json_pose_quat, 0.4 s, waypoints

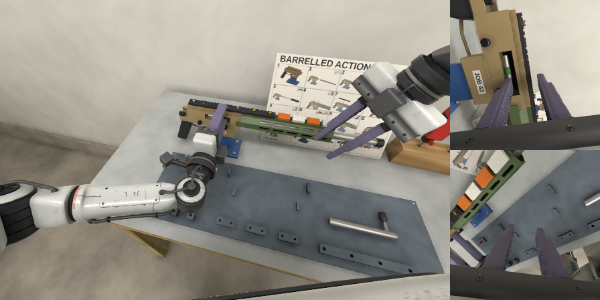R 396 -264 1024, 16 34 -93, -90 -33 -28, 38. L 571 -43 979, 94 -34 0, 0 0 100, 44. Base. Head -6 51. Camera 146 -8 1344, 63 -6 -78, -10 -99 0
{"right": {"position": [0.396, -0.264, 1.024], "rotation": [0.189, -0.814, 0.549, 0.027], "gripper": 0.038}, "left": {"position": [0.571, -0.043, 0.979], "rotation": [0.578, 0.580, 0.405, 0.407], "gripper": 0.044}, "base": [0.000, 0.000, 0.000], "head": [-0.103, 0.888]}

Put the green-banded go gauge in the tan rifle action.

{"right": {"position": [0.396, -0.263, 1.024]}, "left": {"position": [0.575, -0.047, 0.979]}}
